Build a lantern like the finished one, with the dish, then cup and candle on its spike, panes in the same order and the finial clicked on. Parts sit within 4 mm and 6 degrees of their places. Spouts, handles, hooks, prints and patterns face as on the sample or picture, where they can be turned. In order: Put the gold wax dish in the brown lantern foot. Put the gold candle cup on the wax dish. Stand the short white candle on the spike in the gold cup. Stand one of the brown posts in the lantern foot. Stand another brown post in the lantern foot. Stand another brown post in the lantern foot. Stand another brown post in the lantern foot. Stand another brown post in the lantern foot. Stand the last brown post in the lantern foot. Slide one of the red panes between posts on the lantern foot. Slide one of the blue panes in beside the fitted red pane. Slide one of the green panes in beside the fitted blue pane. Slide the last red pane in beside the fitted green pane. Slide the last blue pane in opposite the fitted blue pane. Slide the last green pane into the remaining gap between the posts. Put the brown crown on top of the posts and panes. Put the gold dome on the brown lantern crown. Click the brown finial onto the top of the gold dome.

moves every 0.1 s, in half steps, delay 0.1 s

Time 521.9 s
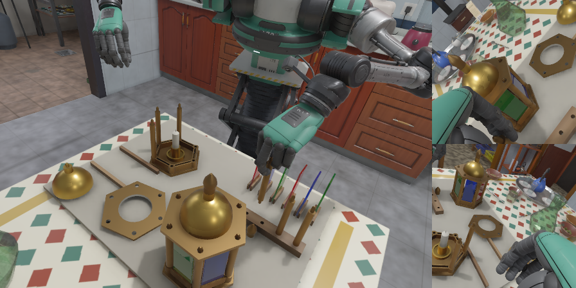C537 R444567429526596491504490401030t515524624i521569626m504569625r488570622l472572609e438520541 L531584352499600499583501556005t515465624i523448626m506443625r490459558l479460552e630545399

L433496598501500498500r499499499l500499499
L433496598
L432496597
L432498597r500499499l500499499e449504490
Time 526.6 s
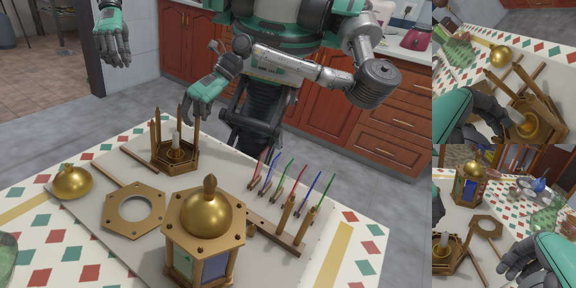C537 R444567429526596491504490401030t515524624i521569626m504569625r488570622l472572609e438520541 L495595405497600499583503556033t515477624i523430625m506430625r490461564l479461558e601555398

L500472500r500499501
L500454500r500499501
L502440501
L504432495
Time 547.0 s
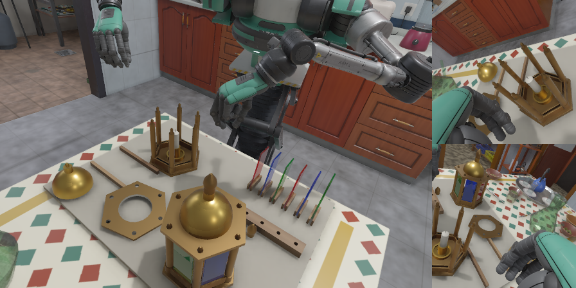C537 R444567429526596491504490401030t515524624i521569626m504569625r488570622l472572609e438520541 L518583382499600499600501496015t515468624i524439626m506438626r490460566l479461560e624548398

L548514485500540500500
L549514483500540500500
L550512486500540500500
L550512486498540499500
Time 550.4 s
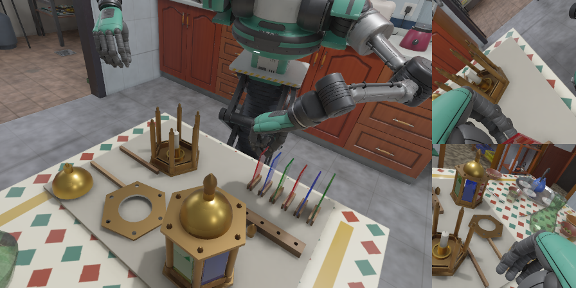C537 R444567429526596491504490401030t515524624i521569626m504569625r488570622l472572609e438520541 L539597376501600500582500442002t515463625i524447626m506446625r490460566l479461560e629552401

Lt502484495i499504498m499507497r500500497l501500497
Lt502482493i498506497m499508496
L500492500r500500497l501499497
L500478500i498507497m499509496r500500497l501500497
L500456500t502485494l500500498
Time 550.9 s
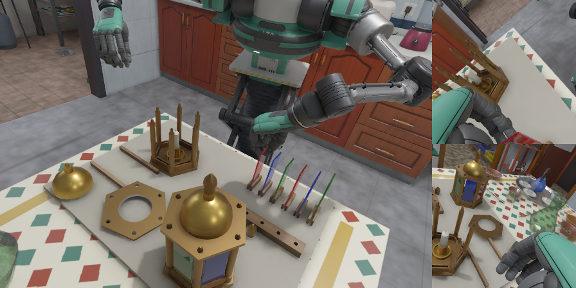C537 R444567429526596491504490401030t515524624i521569626m504569625r488570622l472572609e438520541 L539597376501600500582500442000t515460624i523446625m506446625r490460563l479461556e629552400

L502436501r500500497l500500498
L495418503
L481402508500496500500r500499497l500499498
L461400513500492500500e471462482
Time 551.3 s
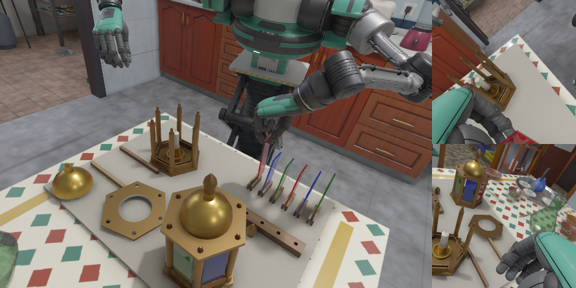C537 R444567429526596491504490401030t515524624i521569626m504569625r488570622l472572609e438520541 L538582376500600500582500443000t515460624i523446625m506447625r490460559l479461554e627547399

L439406518501486498500e457460480
L420422523501482498500t501485494r500499498l500499499
L406440527500478497500
L398454531498476499500
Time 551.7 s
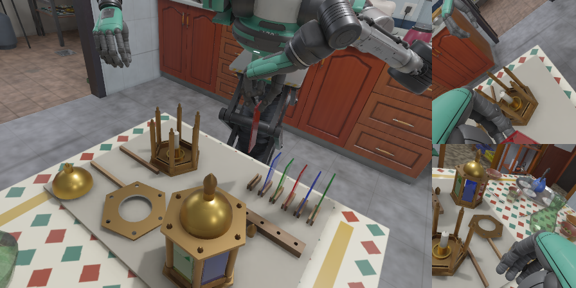C537 R444567429526596491504490401030t515524624i521569626m504569625r488570622l472572609e438520541 L527566379501600500587499450000t515460624i523446625m506447625r490459557l479460552e620541395

L394458530498476499500r499498499l500499499
L392460528500476500500e419466496
L391460530500476500500
L392460531498474499500
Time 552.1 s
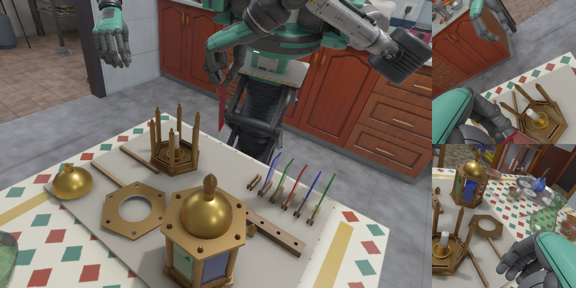C537 R444567429526596491504490401030t515524624i521569626m504569625r488570622l472572609e438520541 L503556385503600500594497467000t515460624i523446625m506447625r490457556l478458551e598533394

L392460531498474499500
L392466531497474500500
L391474530499476502500
L399498526499478502500e415472534
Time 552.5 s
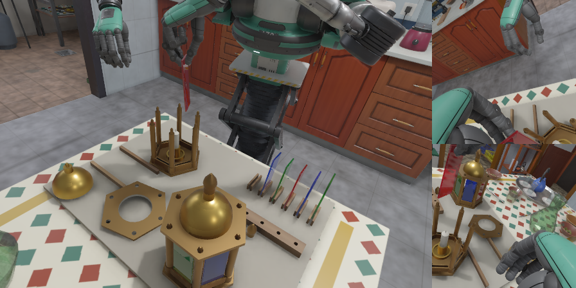C537 R444567429526596491504490401030t515524624i521569626m504569625r488570622l472572609e438520541 L484549391504600500598496483000t515460624i523446625m506447625r490457556l478458551e584527397

L416534522500480500500
L440568513500486500500
L468594508499492502500
L487602500499496502500
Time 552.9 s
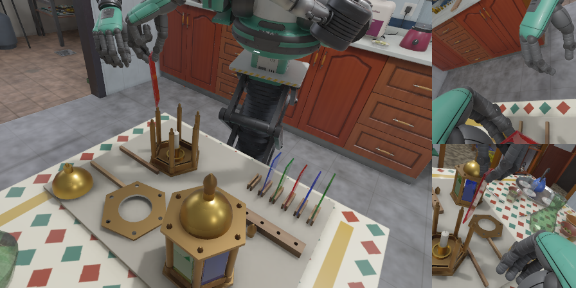C537 R444567429526596491504490401030t515524624i521569626m504569625r488570622l472572609e438520541 L465557396505600501600495497000t515460624i523446625m506447625r490457556l478458551e569528403

L500600497
L501596498t500485494m500509495e511542496
L500594500
L500580500
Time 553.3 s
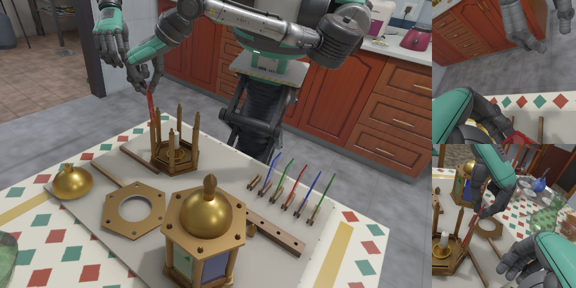C537 R444567429526596491504490401030t515524624i521569626m504569625r488570622l472572609e438520541 L465577396504600500600496498000t515460624i523446625m506447625r490457556l478458551e570537403

L501558498
L501534498
hold
hold
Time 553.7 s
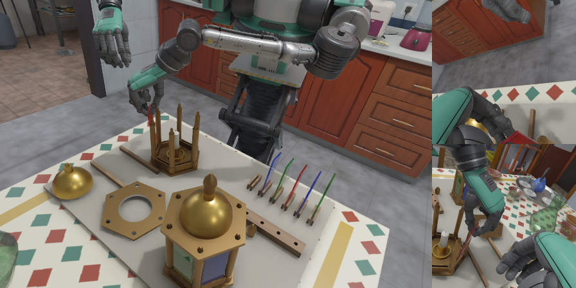C537 R444567429526596491504490401030t515524624i521569626m504569625r488570622l472572609e438520541 L465588396504600500600496497000t515460624i523446625m506447625r490457556l478458551e571541403

hold
hold
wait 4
L504500501499502502500
L507500501499504504500
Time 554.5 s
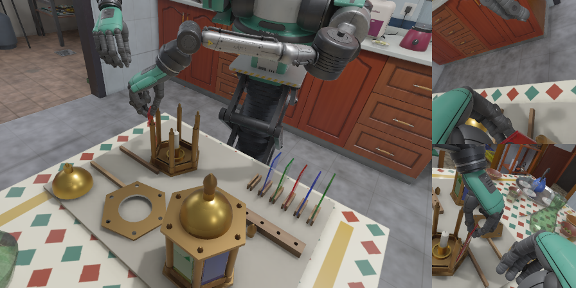C537 R444567429526596491504490401030t515524624i521569626m504569625r488570622l472572609e438520541 L465588396504600500600496497000t515460624i523446625m506447625r490457556l478458551e571541403

L513502503498506509500
L517504504498508512500
L515506504498508512500
L510506503499506507500
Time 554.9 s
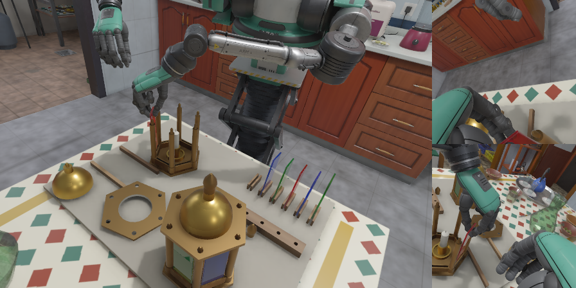C537 R444567429526596491504490401030t515524624i521569626m504569625r488570622l472572609e438520541 L467588396499600499600501493000t515460624i523446625m506447625r490457556l478458551e576544401

hold
L502502501
hold
hold
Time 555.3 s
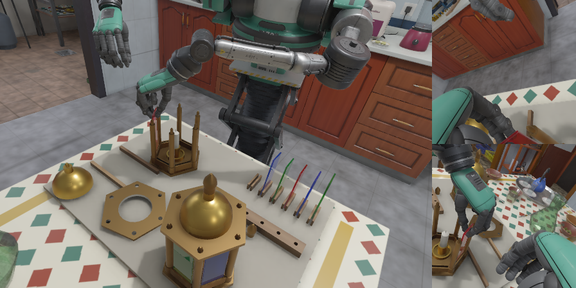C537 R444567429526596491504490401030t515524624i521569626m504569625r488570622l472572609e438520541 L468589397495600498599504491000t515460624i523446625m506447625r490457556l478458551e578545400

L500500503500502500500
L500502503t499486495i499507497
L500506503
L499510502
L500514500
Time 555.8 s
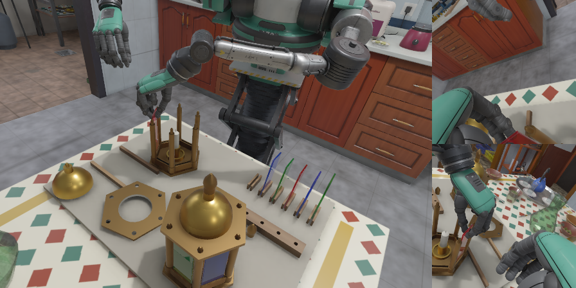C537 R444567429526596491504490401030t515524624i521569626m504569625r488570622l472572609e438520541 L468590397495600498599504490000t514461624i523447625m506447625r490457556l478458551e578546400

L500516500
L500518500
L500516500
L500510500
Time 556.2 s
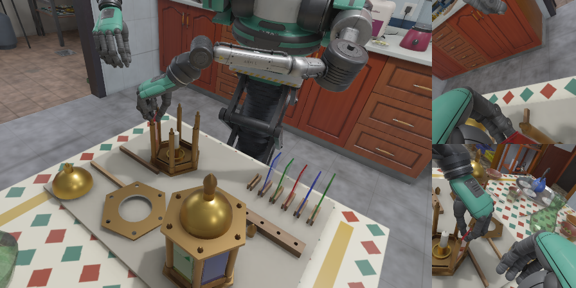C537 R444567429526596491504490401030t515524624i521569626m504569625r488570622l472572609e438520541 L468593397495600498599504490000t514461624i523447625m506447625r490457556l478458551e578547401

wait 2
Lt500489496i500505498m499507496
Lt500496499i500502500m500502499
Lt500501500i500499500m500499500
Lt500501500i499499500m500499500
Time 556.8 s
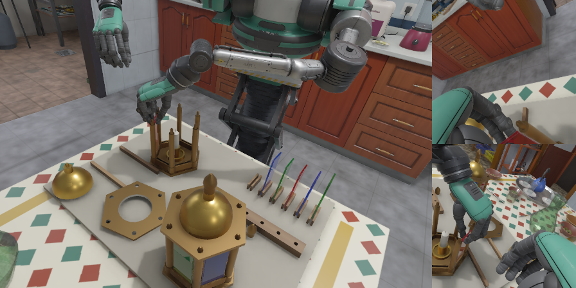C537 R444567429526596491504490401030t515524624i521569626m504569625r488570622l472572609e438520541 L468595397495600498599504490001t515462624i524446625m507446625r490457556l478458551e578548401

Lt500502500i499498500m500498500
Lt500502500i500498500m500498500
Lt500506500i500494500m500493500r500501501l500501501
Lt500508500i501491500m500490500r500501502
Lt500507500m500491500r500502506l501502505
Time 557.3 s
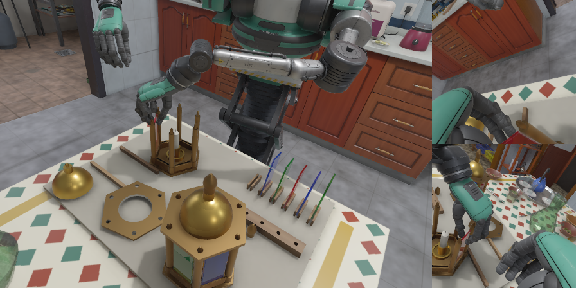C537 R444567429526596491504490401030t515524624i521569626m504569625r488570622l472572609e438520541 L468595397495600498599504490011t515466624i523441625m506441625r490457556l478459551e578548401

Lr500501504l501501503
Li500498500r500501506l501501506
Lr500501505
Ll501501504
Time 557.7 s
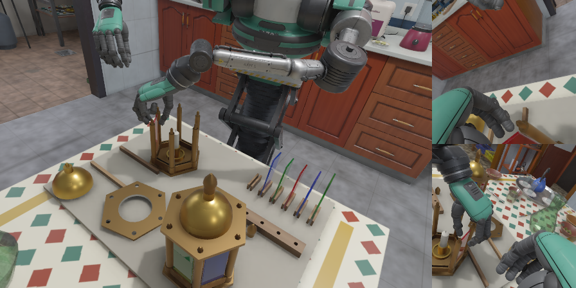C537 R444567429526596491504490401030t515524624i521569626m504569625r488570622l472572609e438520541 L468595397495600498599504490023t515472624i524434625m506434625r490459564l479461558e578548401

L500488500r500500502
L502472501r500500501l500500501
L502450501e502472491
L506436499500502500500e505466491
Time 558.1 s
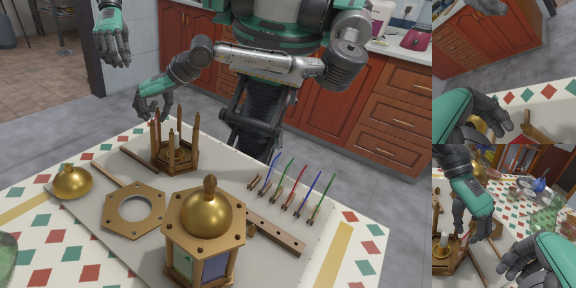C537 R444567429526596491504490401030t515524624i521569626m504569625r488570622l472572609e438520541 L468590397495600498599505490023t515472624i524434625m506434625r490460566l479461560e578545400

L521430494500504500500e516468487
L541436487500508500500e534476484
L569464476500512500500e558492480
L589490469501516498500e575506481
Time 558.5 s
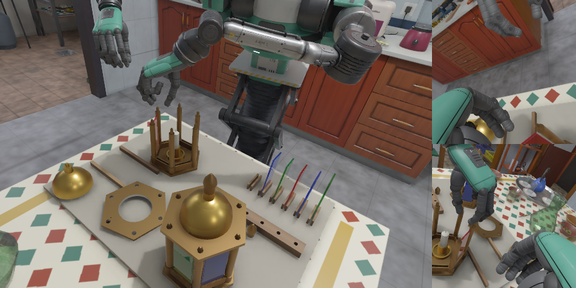C537 R444567429526596491504490401030t515524624i521569626m504569625r488570622l472572609e438520541 L473578396495600498599505486023t515472624i524434625m506434625r490460566l478461560e582541398

L600510465500518497500e582516484
L604516464500520497500e584518488
L606520465500520497500e582516494
L606520465503520497500e580514500
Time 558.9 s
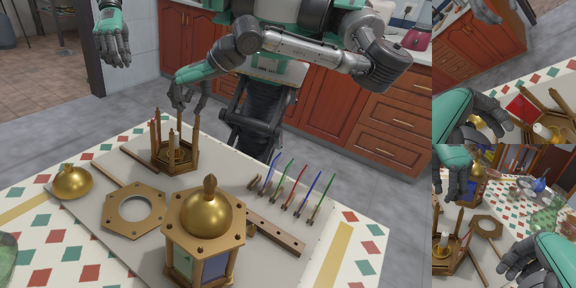C537 R444567429526596491504490401030t515524624i521569626m504569625r488570622l472572609e438520541 L494580388496600498596503474023t515472624i524434625m506434625r490460566l478461560e598543395

L606518465503520497500
L604520464500520497500
L604522464500520497500
L604522464500520497500
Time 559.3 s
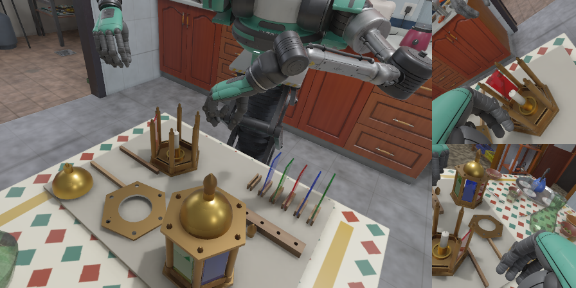C537 R444567429526596491504490401030t515524624i521569626m504569625r488570622l472572609e438520541 L518584380497600499591502459023t515472624i524434625m506434625r490460566l478461560e618546396

L604520464501518496500e561500514
L603520465501518496500e557496515
L596516467500518497500e550494515
L584516473501516498500
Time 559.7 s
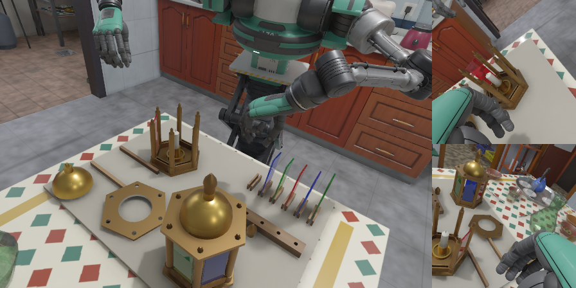C537 R444567429526596491504490401030t515524624i521569626m504569625r488570622l472572609e438520541 L539588373499600499585501447023t515472624i524434625m506434625r490460566l478461560e630546399

L556516481501512498500
L530516488
L511510496
hold
